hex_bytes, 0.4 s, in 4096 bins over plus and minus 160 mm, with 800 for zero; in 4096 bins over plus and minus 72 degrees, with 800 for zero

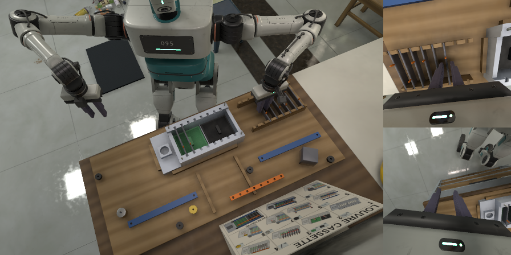R -437 855 499, 0 100 0, 100 0 3, 40. L 238 954 555, 0 100 1, -92 0 -39, 21. Base. Camera 1006, -6 89 44, 100 7 0

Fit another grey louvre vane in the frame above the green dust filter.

800800800800800800B038027FF80D800800800FF4800800800
